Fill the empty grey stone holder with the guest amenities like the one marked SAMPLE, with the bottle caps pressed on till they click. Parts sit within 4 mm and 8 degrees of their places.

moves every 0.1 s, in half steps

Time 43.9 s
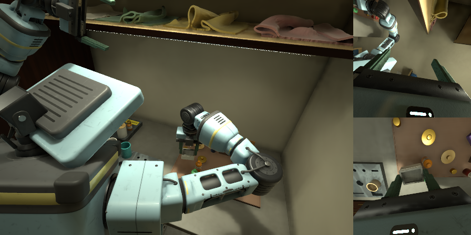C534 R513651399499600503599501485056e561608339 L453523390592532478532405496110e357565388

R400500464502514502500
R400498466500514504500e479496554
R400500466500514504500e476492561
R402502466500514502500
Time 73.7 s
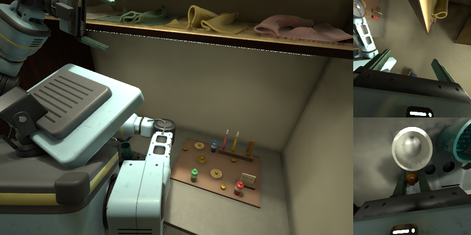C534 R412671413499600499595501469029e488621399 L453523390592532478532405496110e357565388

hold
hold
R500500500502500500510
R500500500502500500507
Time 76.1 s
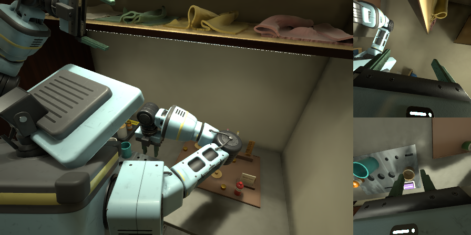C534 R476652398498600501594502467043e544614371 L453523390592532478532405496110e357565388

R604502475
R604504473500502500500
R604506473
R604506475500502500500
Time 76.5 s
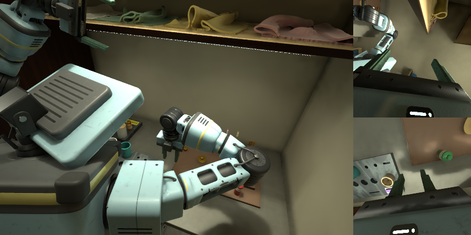C534 R496652393498600501594502466043e558611348 L453523390592532478532405496110e357565388

R604510475
R600516476500502498500
R594522478
R571524483
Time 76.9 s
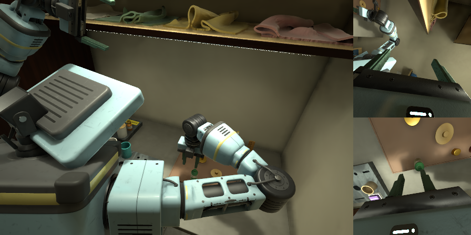C534 R517656388499600501594501465043e564608326 L453523390592532478532405496110e357565388

R541524490
R518518496
hold
hold
hold
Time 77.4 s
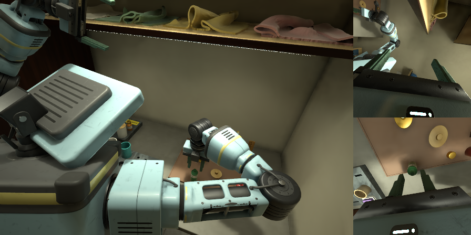C534 R523659386499600501594501465043e564607321 L453523390592532478532405496110e357565388

R498514498500502500500
R498530498
R500546498
R500552498
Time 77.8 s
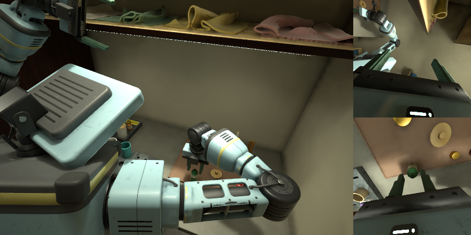C534 R523665386499600501593501464043e564608321 L453523390592532478532405496110e357565388

R500542500
R500524500
R500510500
hold
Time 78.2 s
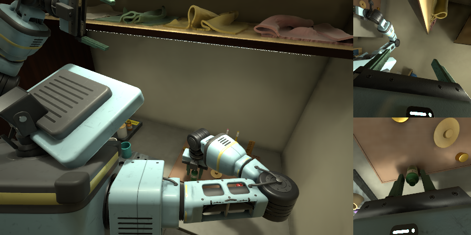C534 R523671386500600501593501464043e564608321 L453523390592532478532405496110e357565388

hold
R500500500500500500480
hold
hold
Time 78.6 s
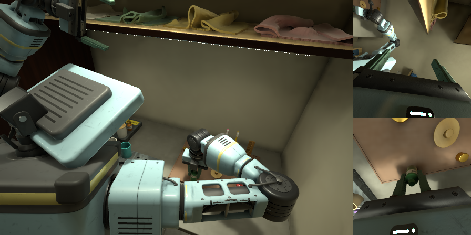C534 R523671386500600501593501464029e564608321 L453523390592532478532405496110e357565388

hold
hold
R500500500500500500493
R500500500500500500504
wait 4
R500488500
R498474500
R484460500500498498500
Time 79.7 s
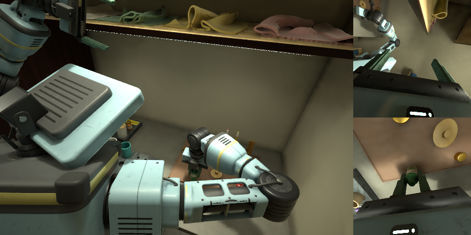C534 R523669386500600501593501464029e564608321 L453523390592532478532405496110e357565388

R466452497498494498500
R439454494498484500500
R415464493500476500500
R401474494500470500500e486514582
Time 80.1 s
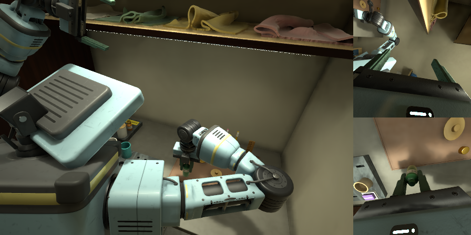C534 R513660385500600501596500472029e564610329 L453523390592532478532405496110e357565388

R397482498500466500500e479512595
R396488502500462502500
R396492506498458502500
R399494510500456500500
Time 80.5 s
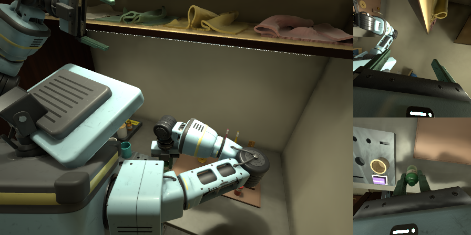C534 R491657385500600501600500498029e557613351 L453523390592532478532405496110e357565388

R399496514500456500500
R401500518500456500500e426508604
R404500524500454502500
R404500528500454502500
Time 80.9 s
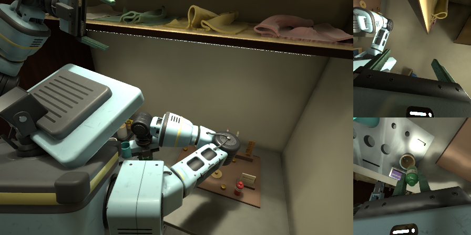C534 R469656388500600500595500531029e541615374 L453523390592532478532405496110e357565388

R405502532500456502500
R403504536500456502500
R404506540500458502500
R406510544502462500500e410498549
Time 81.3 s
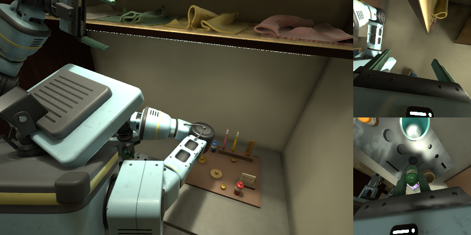C534 R448657395499600500580501560029e522617389 L453523390592532478532405496110e357565388

R408512547502466500500
R414518549502470502500
R424526546500476502500
R449530533500486502500
